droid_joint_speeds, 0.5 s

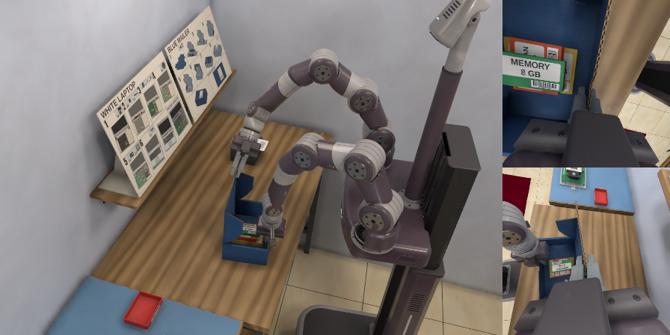R joints -2 29 16 97 -112 -44 31, 515 -31 1070, 21 65 -73, 96 1 29, 9. L joints -21 28 63 75 41 14 -107, 372 29 828, 0 -17 -99, -100 -2 0, 7. Torso joints 776. Base. Camera 272 1290 2174, 11 -77 -62, -98 -18 4

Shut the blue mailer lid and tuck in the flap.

[-0.01, -0.52, 0.86, 0.20, 1.62, -0.07, -2.15, 0.91, 0.00, 0.00, 0.00, 0.00, 0.00, 0.00, 0.00, 1.00, 0.000, 0.000, 0.000, 0.000]
